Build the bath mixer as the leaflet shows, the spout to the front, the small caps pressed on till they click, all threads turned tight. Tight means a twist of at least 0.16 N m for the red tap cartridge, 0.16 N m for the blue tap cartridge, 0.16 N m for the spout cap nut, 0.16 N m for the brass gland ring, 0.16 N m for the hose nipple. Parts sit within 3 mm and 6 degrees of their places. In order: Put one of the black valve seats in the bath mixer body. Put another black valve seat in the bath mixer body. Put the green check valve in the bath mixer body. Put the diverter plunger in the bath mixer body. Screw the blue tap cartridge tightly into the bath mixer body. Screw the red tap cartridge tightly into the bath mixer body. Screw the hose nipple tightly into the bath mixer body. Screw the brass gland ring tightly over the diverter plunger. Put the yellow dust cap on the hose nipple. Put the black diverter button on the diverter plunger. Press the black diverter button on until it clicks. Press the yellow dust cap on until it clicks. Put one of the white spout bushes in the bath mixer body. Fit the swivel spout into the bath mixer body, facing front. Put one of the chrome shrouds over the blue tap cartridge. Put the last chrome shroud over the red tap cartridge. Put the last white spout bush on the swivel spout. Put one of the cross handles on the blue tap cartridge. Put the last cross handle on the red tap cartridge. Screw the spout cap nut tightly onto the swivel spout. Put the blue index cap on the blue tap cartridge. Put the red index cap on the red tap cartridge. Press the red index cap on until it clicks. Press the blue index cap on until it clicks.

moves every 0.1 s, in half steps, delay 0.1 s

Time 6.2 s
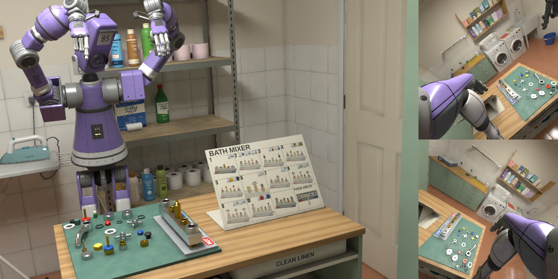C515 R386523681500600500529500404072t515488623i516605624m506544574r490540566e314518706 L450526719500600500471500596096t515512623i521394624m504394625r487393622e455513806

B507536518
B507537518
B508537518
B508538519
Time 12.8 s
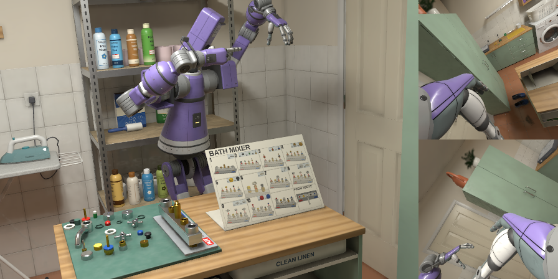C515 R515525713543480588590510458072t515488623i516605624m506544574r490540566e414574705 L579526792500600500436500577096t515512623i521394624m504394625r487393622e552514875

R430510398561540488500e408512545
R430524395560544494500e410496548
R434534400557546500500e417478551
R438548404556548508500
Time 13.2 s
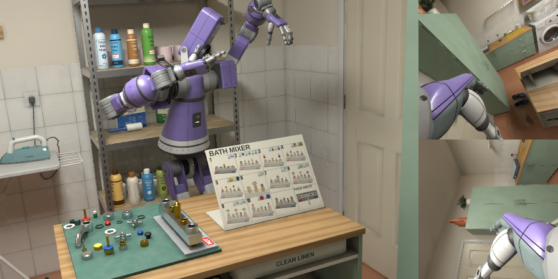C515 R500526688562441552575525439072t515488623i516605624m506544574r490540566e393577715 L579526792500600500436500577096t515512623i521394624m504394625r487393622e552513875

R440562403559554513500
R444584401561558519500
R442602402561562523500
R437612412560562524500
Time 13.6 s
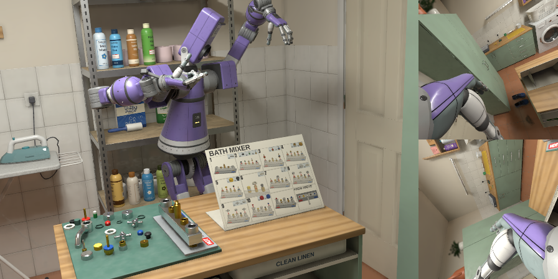C515 R487540664577437494544560434072t515488623i516605624m506544574r490540566e379567726 L579526792500600500436500577096t515512623i521394624m504394625r487393622e552514875

R426622430560564529500e497446514
R418624452555564532500e504440510
R408620470555566532500e511446503
R399588473551574513500e517462494
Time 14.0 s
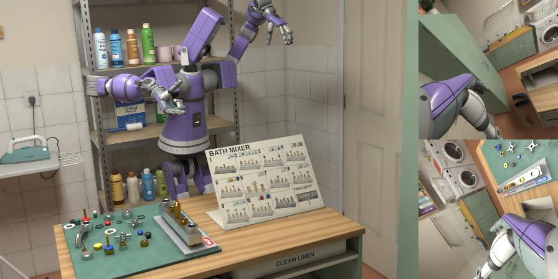C515 R471566646570468436501590456072t515488623i516606624m506544574r490540566e378555730 L579526792500600500436500577096t515512623i521394624m504394625r487393622e552513876

R399520461535580476500e516490488
R405466448518582442500e509516485
R411438447503578421500e505530485
R411438454494572414500
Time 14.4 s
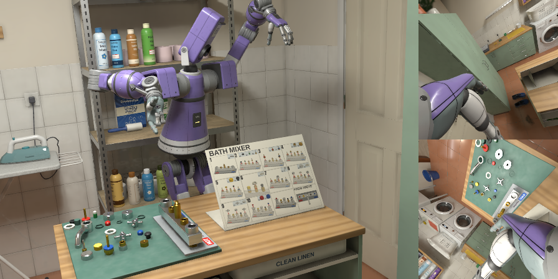C515 R448574637521486403499599486072t515488623i516606624m506544574r490540566e380552728 L580526792500600500436500577096t515512623i521394624m504394625r487393622e552513875

R407446463490570412500
R403454473489568413500
R400468482488566411500
R402482490487564414500
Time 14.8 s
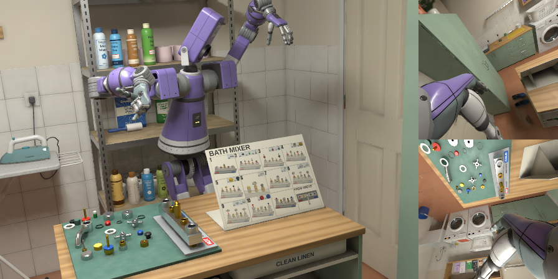C515 R424562629458488410549580467072t515488623i516606624m506544574r490540566e380559726 L579526792500600500436500577096t515512623i521394624m504394625r487393622e552513875

R403494494487564414500
R404504500486564417500e503542493
R413514507487560421500e500540496
R416522512488560423500e500532500
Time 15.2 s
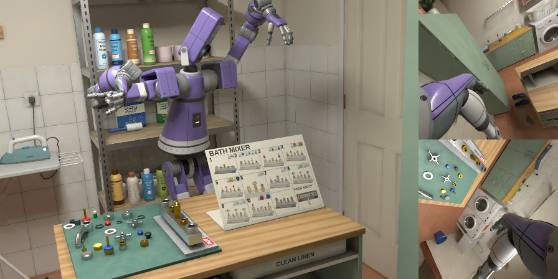C515 R401562629423521440563537432072t515488623i516606624m506544574r490540566e380569725 L579526792500600500436500577096t515512623i521394624m504394625r487393622e552513875

R420530514487560426500e500530500
R427532515486560431500e499528503
R432538516489558436500
R439536519489556441500
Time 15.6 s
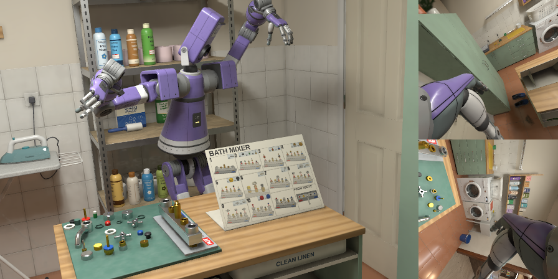C515 R384570634427562471535498406072t515488623i516606624m506544574r490540566e380576725 L580526792500600500436500577096t515512623i521394624m504394625r487393622e552514875

R446542519490554445500e500526504
R450542519491550451500e500524504
R453542519493550455500e502522503
R460540520493548458500e502522503
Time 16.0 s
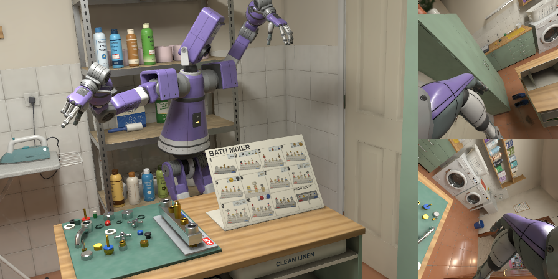C515 R372579639451587491491485402072t515488623i516606624m506544574r490540566e381582726 L579526792500600500436500577096t515512623i521394624m504394625r487393622e552513875

R467538518494544464500e500518504
R470538516496538467500e500516504
R473534517497536472500
R476530515497532476500
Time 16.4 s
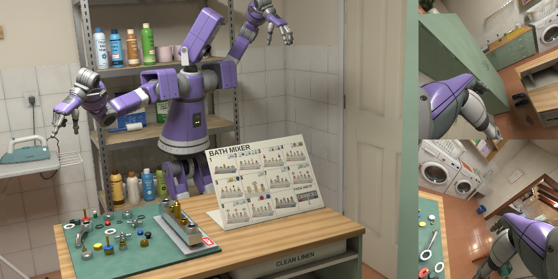C515 R365589643478598499455489412072t515488623i516606624m506544574r490540566e381587726 L579526792500600500436500577096t515512623i521394624m504394625r487393622e552514875

R482526513499526479500
R486522511498522482500
R487518510499520487500e498504504
R490514506499514491500
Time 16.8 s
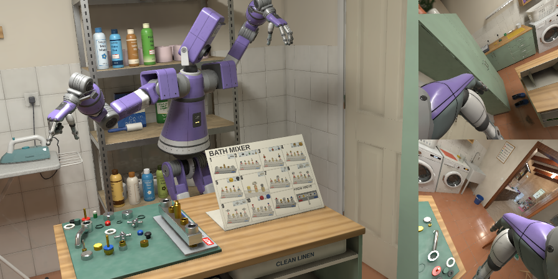C515 R362595646495600500436497424072t515488623i516606624m506544574r490540566e382590727 L579526792500600500436500577096t515512623i521394624m504394625r487393622e552513875

R493508504501508494500
R498506501501504497500
R500500500
hold
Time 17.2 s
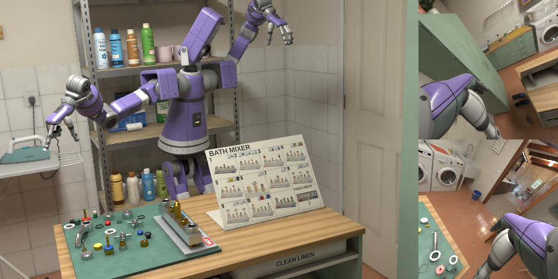C515 R360597647500600500430500429072t515488623i516606624m506544574r490540566e382590727 L579526792500600500436500577096t515512623i521394624m504394625r487393622e552513875

hold
R500516500t500501500i500499500
R500536500t500507502i500493502
R500558500t500511501i500489501
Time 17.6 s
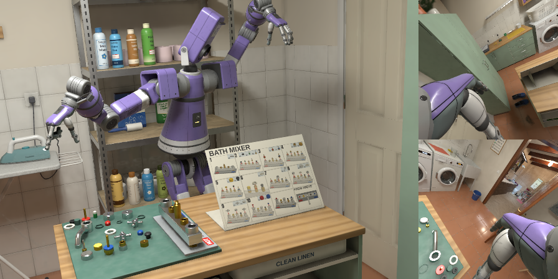C515 R360599647500600500430500429070t515489623i516604624m506544574r490540566e382591727 L579526792500600500436500577096t515512623i521394624m504394625r487393622e552513875

R500570500t500514501i499485499
R500586500t500511497i500488494
R500594500t500510492i500488487
R500598500t500511485i501489484e507548524
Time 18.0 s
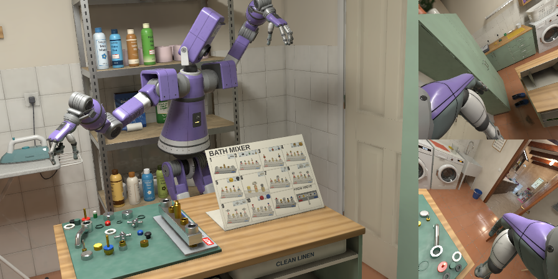C515 R360616647500600500430500429046t515504623i515587622m506544574r490540566e384601730 L579526792500600500436500577096t515512623i521394624m504394625r487393622e552513875

R500596500t501510485i501489488
R501598502t501511489i501490494
R500598500i500497499
R500596500t500503498i501496500
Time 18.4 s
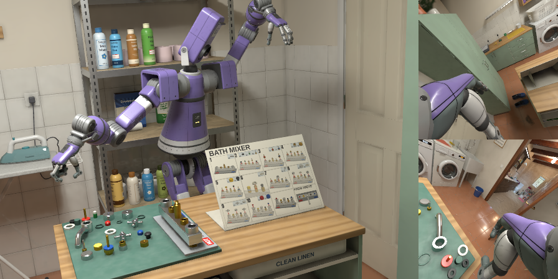C515 R360637647500600500430500429026t516517607i517573607m506544574r490540566e386612735 L579526792500600500436500577096t515512623i521394624m504394625r487393622e552513875

R500596500t500504499i500498500
R500592500t500503500
R500586500
R500566500t500501500i501496499m500500499r500500499
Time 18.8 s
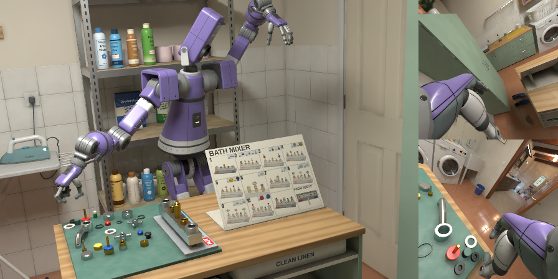C515 R360658647500600500430500429020t516522606i517571607m506544574r490540566e390619738 L579526792500600500436500577096t515512623i521394624m504394625r487393622e552513875

R501550502500502500500i500500501m501500500r500499500
R501532502t500502499i500497499r500500499
R500516500t500501500i499502500m500500501r500500501
R499506498
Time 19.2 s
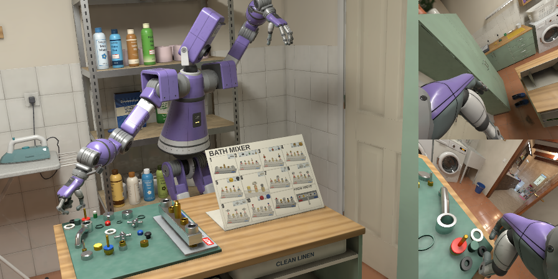C515 R360668648500600500429500429017t516524606i517568607m507544574r490540565e393621739 L579526792500600500436500577096t515512623i521394624m504394625r487393622e552513875

Ri500502501
R500500500
hold
hold
R495518503500498500500
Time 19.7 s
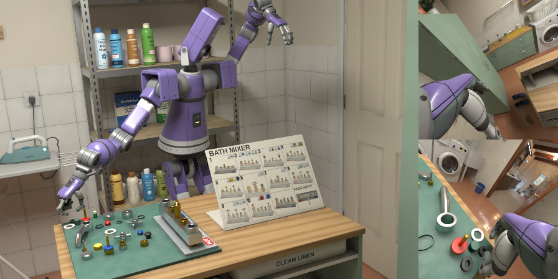C515 R360668647500600500429500429018t516524606i517570608m506544575r490540566e393621739 L579526792500600500436500577096t515512623i521394624m504394625r487393622e552513875

R490536506
R491534505
R497522502
R500512500
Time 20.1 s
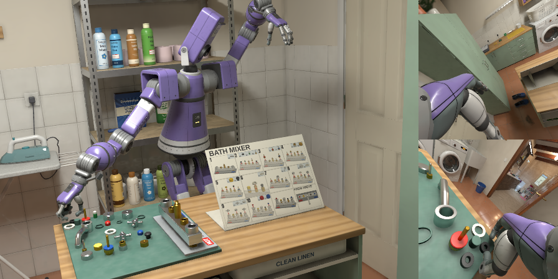C515 R359674648500600500430500429018t516524606i517570608m506544575r490540566e393622739 L579526792500600500436500577096t515512623i521394624m504394625r487393622e552513875

hold
R500502500
hold
hold
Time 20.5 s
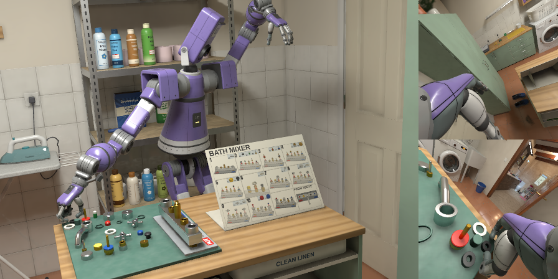C515 R359675648500600500430500429018t516524606i517570608m506544575r490540566e394622739 L579526792500600500436500577096t515512623i521394624m504394625r487393622e552513875

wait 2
R500502500
R500504500
R500506500
hold
R500504500
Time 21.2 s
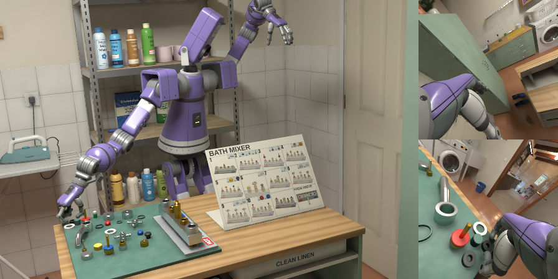C515 R359676648500600500430500429018t516524606i517570608m506544575r490540566e394622739 L579526792500600500436500577096t515512623i521394624m504394625r487393622e552513875

R500506500
hold
R502504499
R502504499
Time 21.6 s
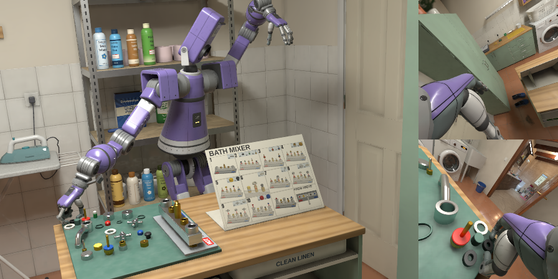C515 R359677648500600500430500429018t516524606i517570608m506544575r490540566e394622739 L579526792500600500436500577096t515512623i521394624m504394625r487393622e552513875

R500506500
hold
R500504500
R500506500
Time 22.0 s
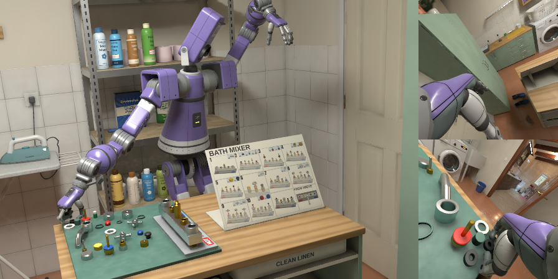C515 R359678648500600500430500429018t516524606i517570608m506544575r490540566e395622739 L579526792500600500436500577096t515512623i521394624m504394625r487393622e552513875

R501506502
R500500500
hold
Ri499500500
hold
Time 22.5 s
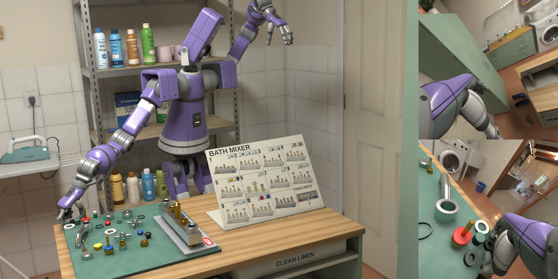C515 R359678648500600500430500429018t516524606i517570607m506544575r490540566e395622738 L579526792500600500436500577096t515512623i521394624m504394625r487393622e552513875

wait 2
R501496502t501502500i500498500
R501494502t501505500i500495500
R500496500i501495500
Ri501495500
Ri500495500
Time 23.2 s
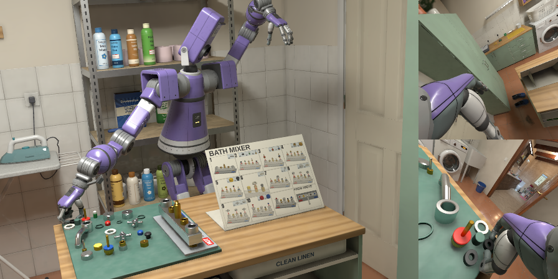C515 R359677648500600500430500429013t517527606i517566608m506544575r490540566e394622739 L579526792500600500436500577096t515512623i521394624m504394625r487393622e552513875

Rt500501500i500495500
Rt500498499i500499499r500500499
Rt500501499i500498498m500500498r500500498
Rt500504498i501496497m500500497r500500497
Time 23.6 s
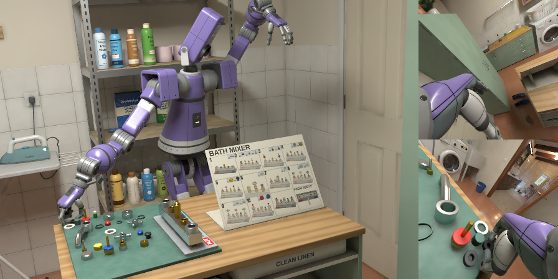C515 R359677648500600500430500429011t517528606i518563608m506543574r490540566e394622739 L579526792500600500436500577096t515512623i521394624m504394625r487393622e552513875

Rm500500497r500500497
R500498500t501506498i501494498m500500497r500500497
R500494500m500500497r500500497
R500486500m500500497r500500497
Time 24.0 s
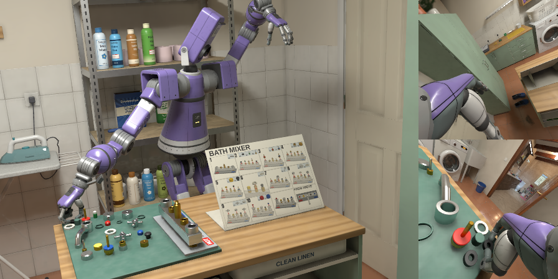C515 R359677648500600500430500429009t517529606i518563607m506544571r490540563e394622739 L579526792500600500436500577096t515512623i521394624m504394625r487393622e552513875

R500468500t500505498m500500497r500500497
R503452501m500500497r500501497
R516436499
R536428497500496500500m500500497r500501498
